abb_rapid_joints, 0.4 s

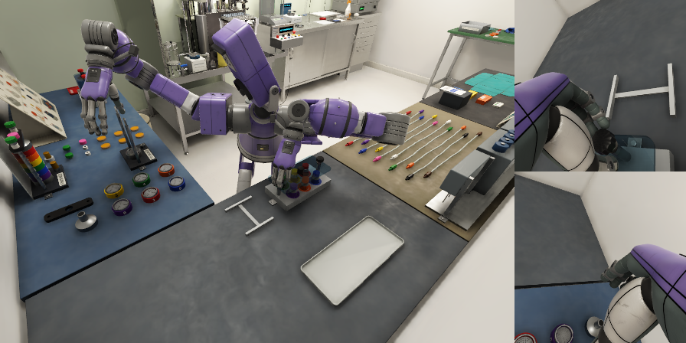R joints 54 118 23 91 -64 90 -169, 402 -418 307, 0 0 -100, 100 0 0, 96, tips 15 -12 123, 21 106 124, 4 106 125, -13 107 122. L joints 151 47 -78 143 87 -89 82, 383 70 99, 0 0 -100, -96 28 0, 33, tips 15 -23 124, 24 -71 125, 6 -71 125, -10 -40 66. Torso joints 252. Base. Camera 1034 27 672, -77 -4 -64, -6 100 1
T_ROB_R: MoveAbsJ [53.9,118.1,23.0,90.6,-63.8,90.2,-168.9], vmax, fine, tool0;
T_ROB_R: g_MoveTo 96.0;
T_ROB_R: Set_thumb [14.9,-12.1,123.1];
T_ROB_R: Set_index [21.1,105.7,124.2];
T_ROB_R: Set_middle [3.9,106.3,125.3];
T_ROB_R: Set_ring [-12.5,106.7,121.6];
T_ROB_L: MoveAbsJ [150.9,46.7,-78.3,142.9,86.8,-88.6,81.9], vmax, fine, tool0;
T_ROB_L: g_MoveTo 32.6;
T_ROB_L: Set_thumb [14.9,-23.0,124.3];
T_ROB_L: Set_index [24.2,-70.6,125.4];
T_ROB_L: Set_middle [5.9,-70.5,125.1];
T_ROB_L: Set_ring [-9.9,-39.9,65.8];
Set_torso [251.7];
Set_base [0.0,0.0,0.0];

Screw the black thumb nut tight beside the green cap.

T_ROB_R: MoveAbsJ [53.8,118.3,23.2,90.2,-63.6,90.3,-169.0], vmax, fine, tool0;
T_ROB_L: MoveAbsJ [159.9,26.3,-87.8,133.2,99.1,-110.7,137.8], vmax, fine, tool0;
T_ROB_L: g_MoveTo 32.9;
T_ROB_L: Set_thumb [15.5,-22.6,124.3];
T_ROB_L: Set_index [24.2,-70.6,125.3];
T_ROB_L: Set_middle [5.9,-70.6,125.1];
T_ROB_L: Set_ring [-9.8,-40.0,66.1];
Set_torso [250.1];
Set_base [-0.1,0.0,0.0];
